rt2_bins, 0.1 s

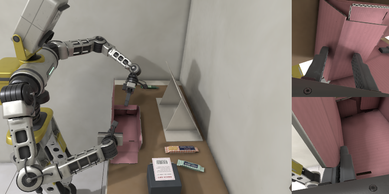R 380 -107 70, 0 94 -34, 100 -1 -3, 3. L 455 107 86, -25 -61 -75, 0 -78 63, 40. Base. Camera 432 -978 808, 10 85 -52, 99 -9 6

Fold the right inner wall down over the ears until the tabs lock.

0 128 128 128 128 128 128 255 127 126 126 144 133 124 163 128 128 128
